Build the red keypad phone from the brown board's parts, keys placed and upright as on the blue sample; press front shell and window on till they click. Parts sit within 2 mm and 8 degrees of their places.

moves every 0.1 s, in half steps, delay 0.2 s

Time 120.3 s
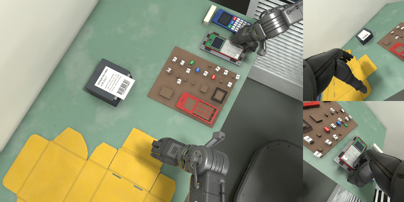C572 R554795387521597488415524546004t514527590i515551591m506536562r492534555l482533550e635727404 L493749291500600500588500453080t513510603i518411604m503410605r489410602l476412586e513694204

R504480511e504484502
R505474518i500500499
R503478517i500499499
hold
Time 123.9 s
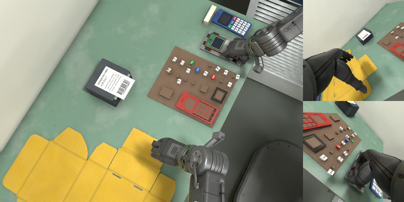C572 R545793378509599495410510541005t514527590i515552591m506536562r492534555l482533550e628728404 L493749291500600500588500453080t513510603i518411604m503410605r489410602l476412586e513694204

R529502532493506486500
R516508517
R507512508500502496500
R504512502501502498500
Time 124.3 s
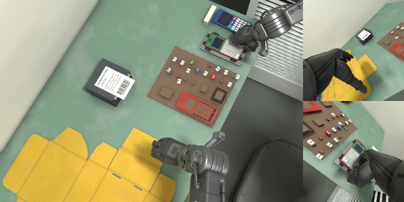C572 R554792387519598489413522545005t514527590i515552591m506536562r492534555l482533550e636726404 L493749291500600500588500453080t513510603i518411604m503410605r489410602l476412586e513694204

R501508498
hold
R499502497
R497502496
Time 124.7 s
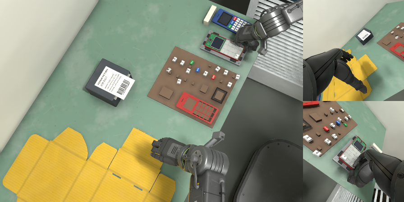C572 R554794388521597489415524546005t514527590i515552591m506536562r492534555l482533550e635726404 L493749291500600500588500453080t513510603i518411604m503410605r489410602l476412586e513694204

R495502496
R498500499
R503500504i500501501
R505500503
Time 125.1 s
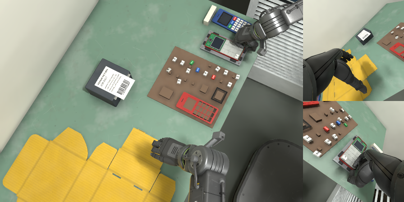C572 R554795388521597489415524546004t514527590i515551591m506536562r492534555l482533550e635726404 L493749291500600500588500453080t513510603i518411604m503410605r489410602l476412586e513694204

R507500499
R505500494
R502500492i499501501
R498500495
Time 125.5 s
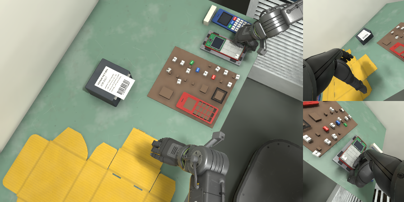C572 R554795388521597489415524546004t514527590i515551591m506536562r492534555l482533550e635726404 L493749291500600500588500453080t513510603i518411604m503410605r489410602l476412586e513694204

R496500498
R499500502
hold
R504494502i499502501
